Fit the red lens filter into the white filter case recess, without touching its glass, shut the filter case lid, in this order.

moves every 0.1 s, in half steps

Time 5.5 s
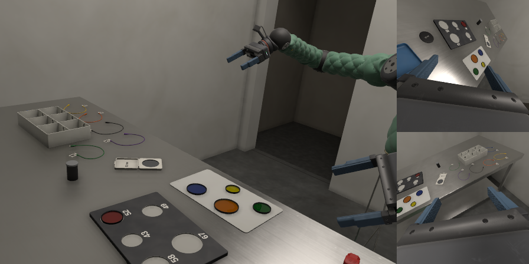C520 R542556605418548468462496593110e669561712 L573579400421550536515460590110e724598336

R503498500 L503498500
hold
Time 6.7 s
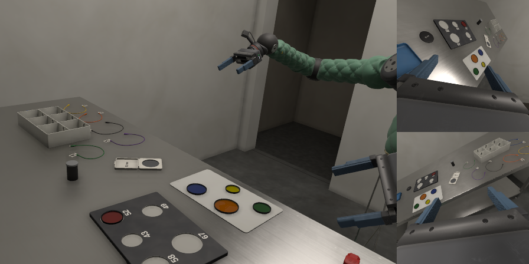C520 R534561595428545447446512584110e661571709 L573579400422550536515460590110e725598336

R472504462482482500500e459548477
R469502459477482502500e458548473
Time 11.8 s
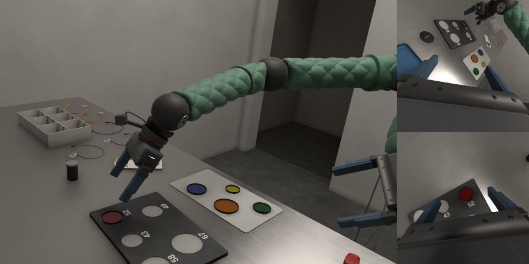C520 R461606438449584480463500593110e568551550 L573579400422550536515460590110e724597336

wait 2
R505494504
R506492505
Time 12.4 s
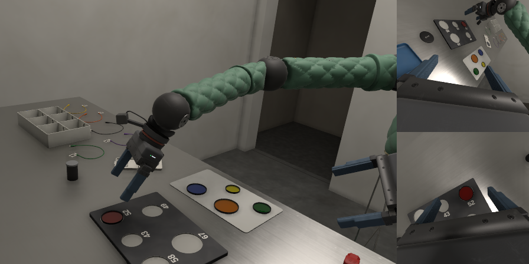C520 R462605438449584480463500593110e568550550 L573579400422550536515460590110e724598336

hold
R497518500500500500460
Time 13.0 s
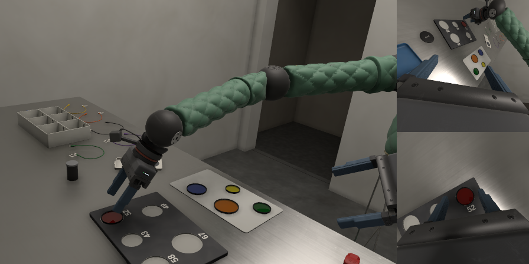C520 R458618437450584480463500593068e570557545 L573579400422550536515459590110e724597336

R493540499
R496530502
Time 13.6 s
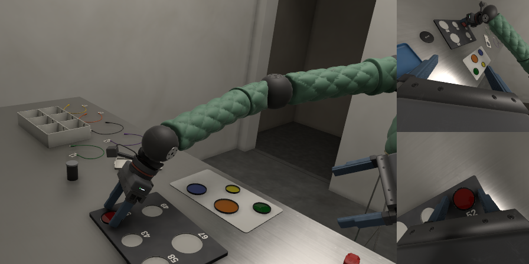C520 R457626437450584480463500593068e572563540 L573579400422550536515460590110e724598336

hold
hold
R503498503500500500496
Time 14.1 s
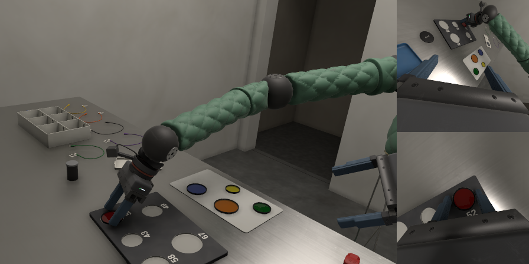C520 R457626437450584480463500593053e572563540 L573579400422550536515460590110e724597336

hold
hold
R505494504500500500493
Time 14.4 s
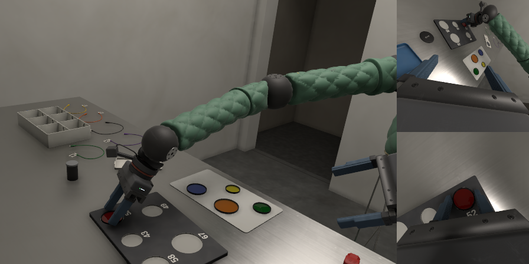C520 R457626437450584480463500593053e572563540 L573579400422550536515460590110e724597336

hold
hold
hold
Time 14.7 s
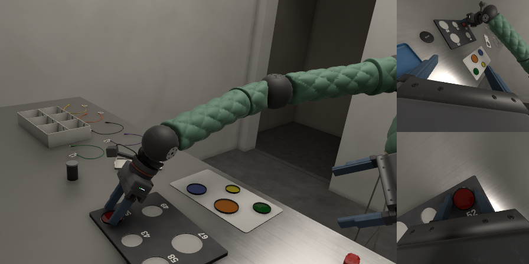C520 R457626437450584480463500593053e572563540 L573579400422550536515460590110e724597336

R503482505
R505470509
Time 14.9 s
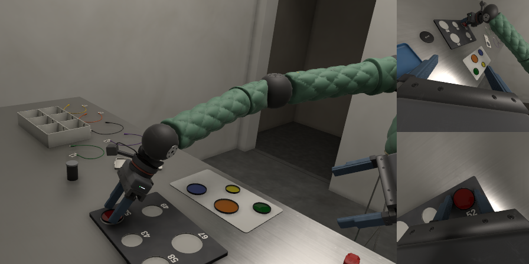C520 R457624437450584480463500593053e572562541 L573579400422550536515459590110e724597336

R510462526500502500500e495480512
R516460547e486480545
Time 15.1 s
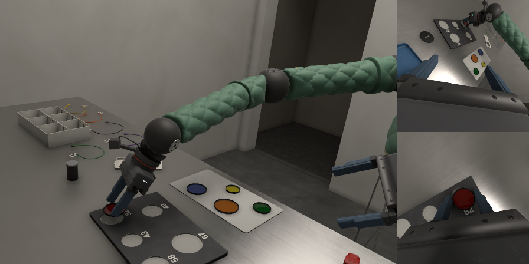C520 R458620441449584481464499593053e570559545 L573579400422550536516459590110e724598336

R520458573500504500500e482486578
R526466591498506499500e481486596
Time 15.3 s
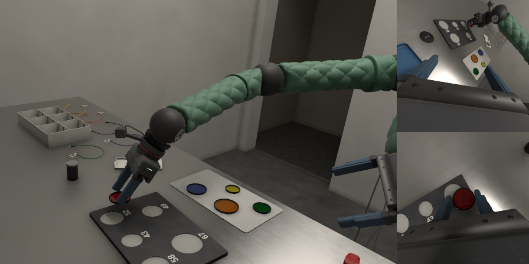C520 R460617449449584481465499594053e567556556 L573579400422550536515459590110e724597336

R529476604498506499500
R532486606501506498500
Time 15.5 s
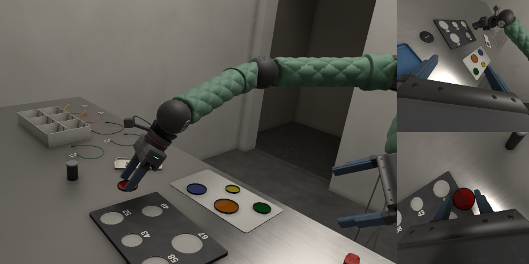C520 R463615461448584482467500595053e565554571 L573579400421550536515460590110e725598336

R530494605501506498500 L502496501
R530496602498508499504e502498592
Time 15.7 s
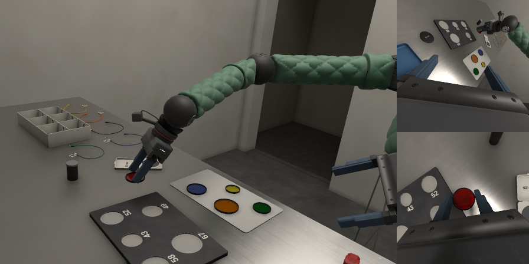C520 R466614472448584484470500595053e564553583 L573579400421550536515460590110e725598336

R529496607498508499500
R529496607501506498500
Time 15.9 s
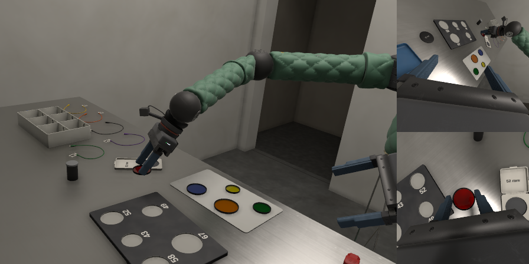C520 R469614483447584485473500596053e565552596 L573579400422550536516459590110e725598336

R530500608501506498500
R530502605500506500500e515502582
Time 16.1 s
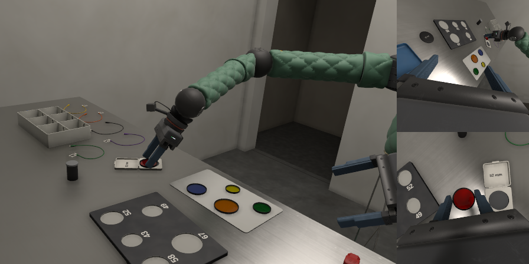C520 R473614495447584486475500597053e567551607 L573579400422550536516460590110e725598336

R527506597500506500500e517502574
R524508584500506497500e517506561
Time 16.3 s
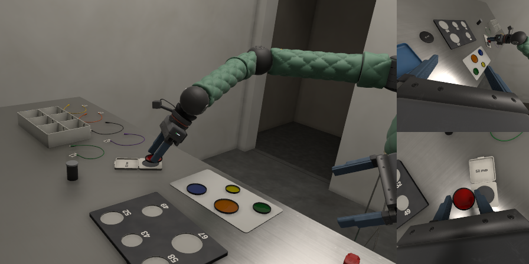C520 R475615505447584488477500597053e569551617 L573579400421550536515460590110e724598336

R521510572
R517510558500504500500
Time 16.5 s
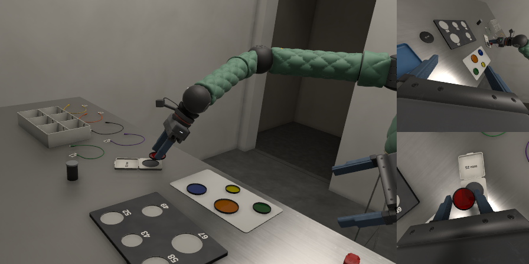C520 R477617512447584488478500598053e571551624 L573579400422550536515460590110e725598336

R514508545
R510504532
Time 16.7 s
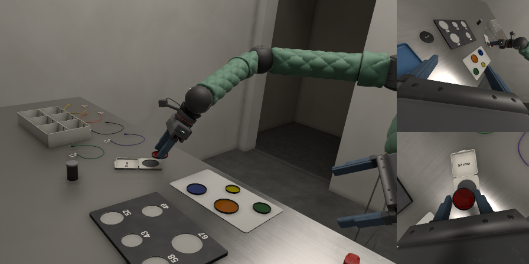C520 R478618516447584489479500598053e573552629 L573579400422550536515460590110e725598336

R505502522
R504500514
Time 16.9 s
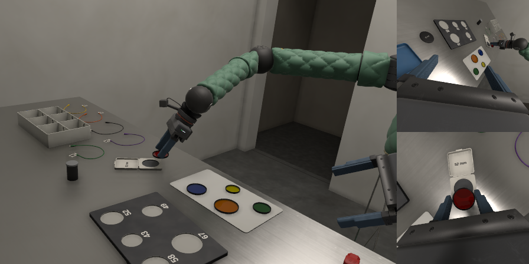C520 R479618518447584489479500598053e574552631 L573579400422550536515460590110e725598336

R504498508500502500500
hold
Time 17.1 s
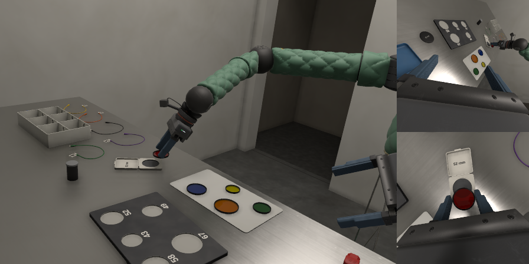C520 R479619519447584489480500598053e574552631 L573579400422550536515460590110e725598336

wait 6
R502498501
hold
hold
R502496501
hold
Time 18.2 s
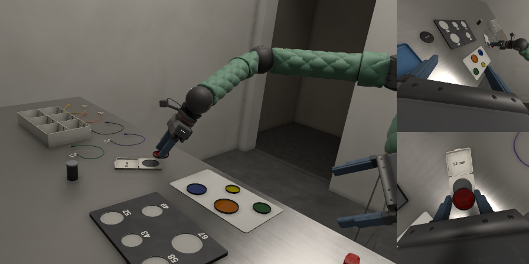C520 R479619518447584489480500598053e574552631 L573579400422550536515460590110e725598336

R493500499
R475510495
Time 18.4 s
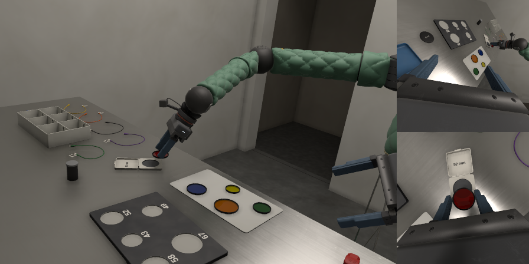C520 R478619518447584489480500598053e574552630 L573579400422550536515460590110e725598336

R464518494
R468524492499498502500
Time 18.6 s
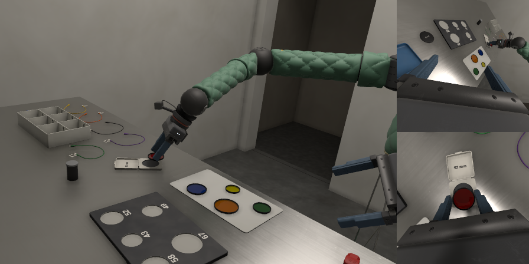C520 R474621517447584489480500598053e573554627 L573579400422550536515460590110e725598336

R480522496
R493512502
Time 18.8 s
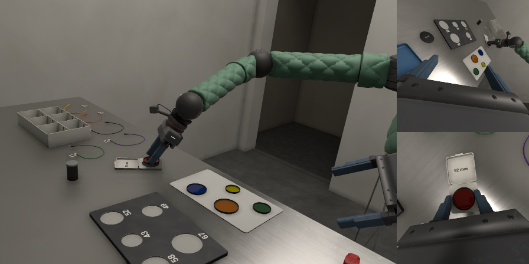C520 R471624517447584489479500598053e572556626 L573579400422550536515459590110e725598336

R502502501
R502502501
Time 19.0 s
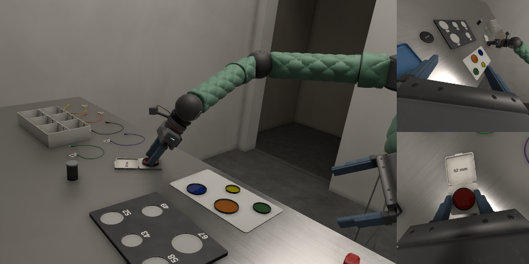C520 R471625517447584488479500598053e572556626 L573579400422550536515460590110e725598336

R502504501
R502504501
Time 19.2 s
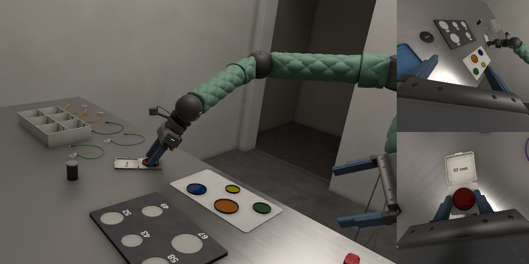C520 R471626517447584488479500598053e572557625 L573579400421550536515460590110e725598336

R502502501
hold
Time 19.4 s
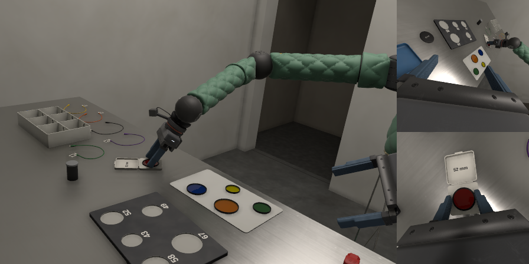C520 R471626516447584488479500598053e572557625 L573579400422550536515460590110e725598336

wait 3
R502496501500500500510
R502494501500500500506
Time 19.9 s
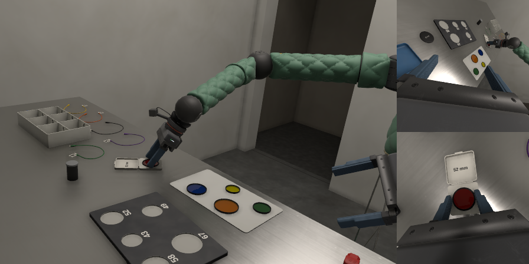C520 R471626516447584489479500598053e572557625 L573579400422550536515460590110e725598336

hold
hold
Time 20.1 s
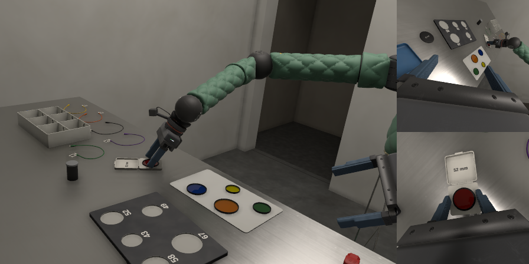C520 R471626516447584489479500598059e572557625 L573579400422550536515460590110e725598336

hold
hold
R500478503501502496500
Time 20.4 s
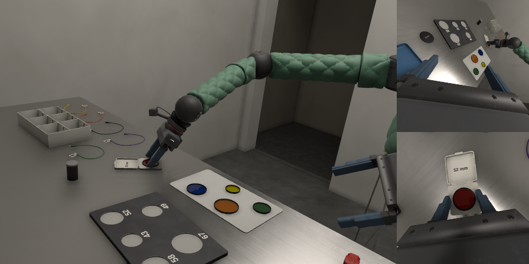C520 R471626517447584489479500598059e572557625 L573579400422550536515460590110e725598336

R496462502502502491526
R478468498503502484500
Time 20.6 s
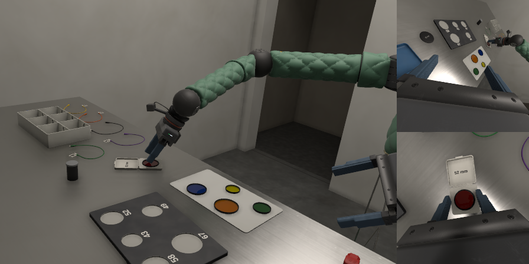C520 R469621516451586490480500598065e572555624 L573579400421550536515460590110e725598336

R460490495503504477500e477496424
R443504494504504473500e471504396
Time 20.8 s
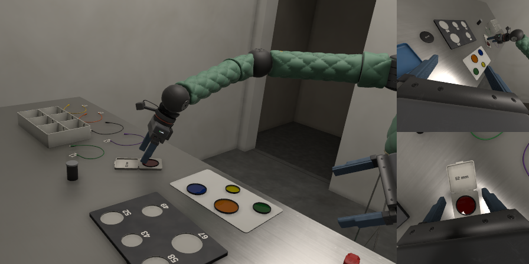C520 R464621515459591492482500598085e569553617 L573579400421550536515460590110e725598336

R437506495506504471500
R441504496504504473500 L503496503
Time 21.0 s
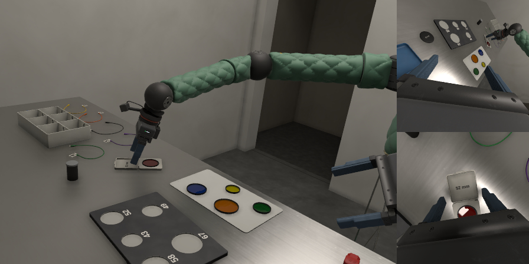C520 R457623515470595495483500599085e567554606 L573579400422550536515459590110e725598336

R450502495505504475500
R460502498504504480500
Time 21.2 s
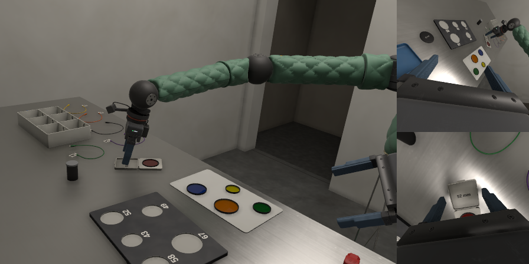C520 R451623514479598496484501599085e565555594 L573579400422550536515460590110e725598336

R468500497504504485500
R476498501503502490500
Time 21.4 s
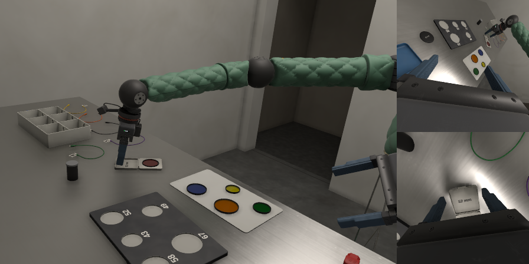C520 R447624513484599498486500599085e565556583 L573579400422550536515460590110e725598336

R486498499501502493500
R492498504501502496500
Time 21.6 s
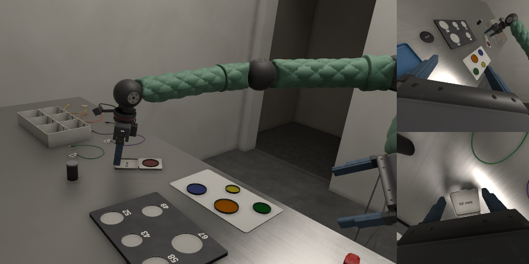C520 R446624513487599498486501599085e565557576 L573579400422550536515460590110e725598336

R497496503501500498500 L502496504
R502496501
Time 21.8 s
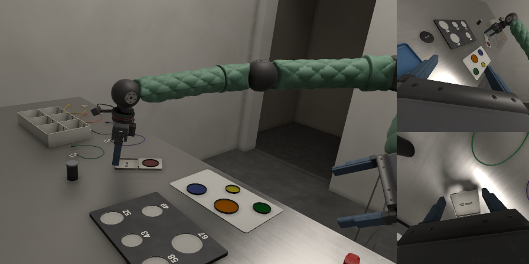C520 R445624513488599498486500599085e565557573 L573579400422550536515460590110e725598336

hold
R505496504500500500500
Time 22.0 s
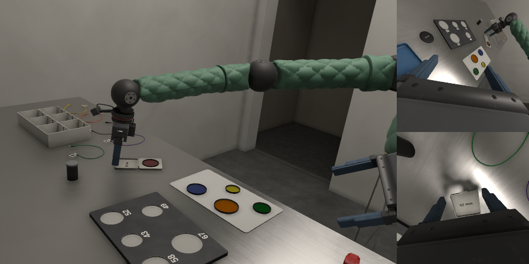C520 R445624513488599498486500599085e565557572 L573579400422550536515460590110e725598336

hold
R506496502
hold
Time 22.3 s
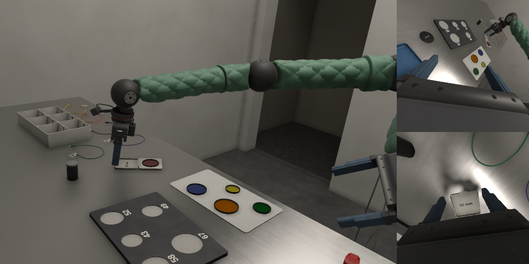C520 R445624513488599498486500599085e565557572 L573579400422550536515460590110e725598336

hold
hold
R507496504
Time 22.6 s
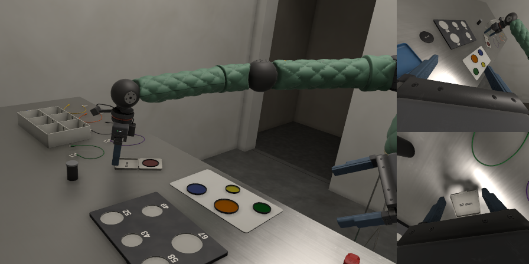C520 R445624513488599498486500599085e565557572 L573579400422550536515460590110e725598336

hold
hold
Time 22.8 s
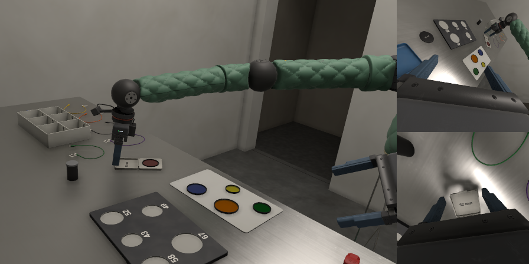C520 R445624513488599498486500599085e565557572 L573579400422550536515460590110e724598336

hold
R505508504500502500497
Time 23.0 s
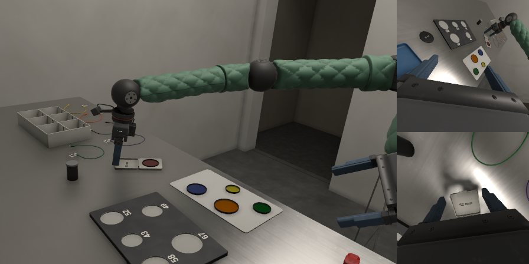C520 R445624513488599498486500599085e565557572 L573579400422550536515460590110e724598336

R505520504
R505522504
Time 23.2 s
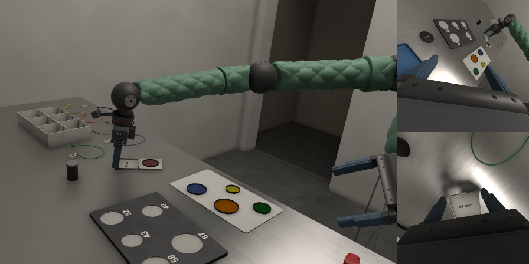C520 R445627513488599498487500599082e565558571 L573579400422550536515459590110e725598336

R506516502
R506506502
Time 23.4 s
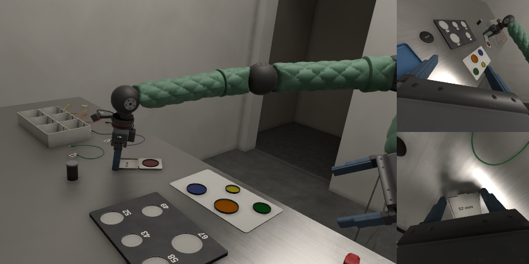C520 R445629513488599498487500599082e565559571 L573579400422550536515460590110e724598336

R506498502
hold
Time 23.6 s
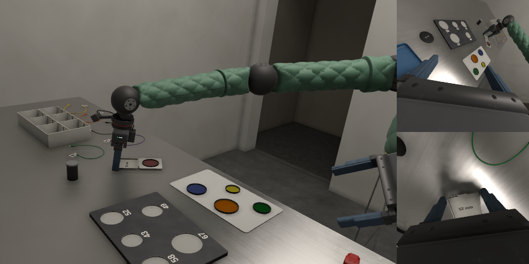C520 R445629513488599498487500599082e565560571 L573579400422550536515460590110e724598336

R505496504500500500490
hold
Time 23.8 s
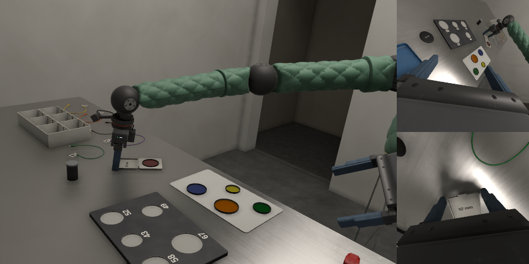C520 R445629513488599498487500599078e565560570 L573579400422550536515460590110e725598336

R506496502
hold
hold
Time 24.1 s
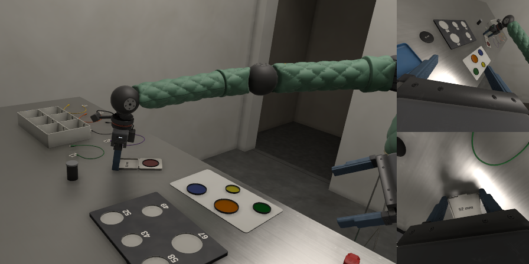C520 R445629513488599498487500599074e565560570 L573579400422550536515460590110e724598336

hold
R503490503498500512496
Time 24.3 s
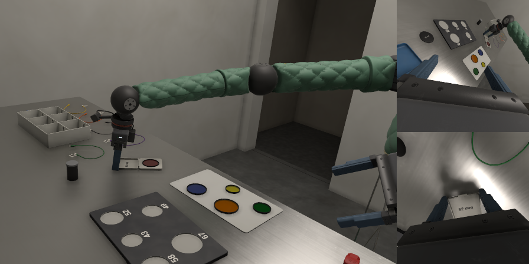C520 R445629513487599498487500599074e565560570 L573579400422550536515459590110e724598336

R503482503498500524509e494494555
R503476505496500530500e500488575
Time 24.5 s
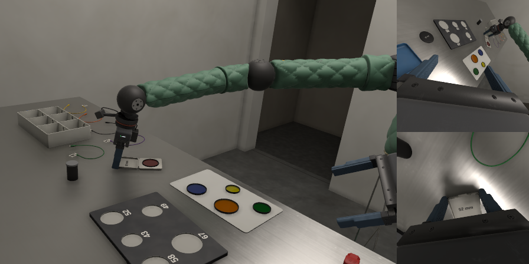C520 R445627513477597498487499599073e565558580 L573579400422550536515460590110e724598336

R505474504494500536500
R507474504494500539500
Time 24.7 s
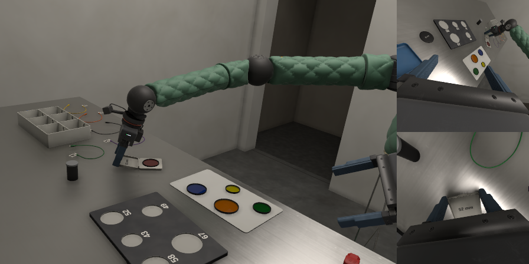C520 R445625514463593496488499599074e565556591 L573579400421550536515460590110e725598336

R509470502494500539500 L502496501
R512474502495500537500
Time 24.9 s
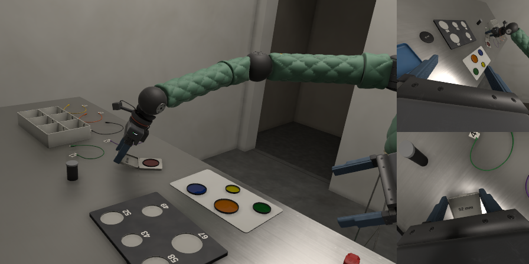C520 R446622513450586494488499599074e566554600 L573579400421550536515460590110e725598336

R512476502495500537500
R512476505495498537500
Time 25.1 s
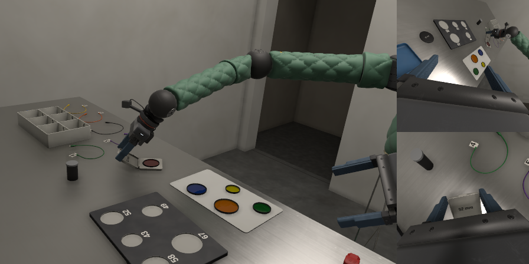C520 R447619513438578493488499599074e567553607 L573579400422550536516459590110e725598336

R515476504495498537500
R516478503494500539500
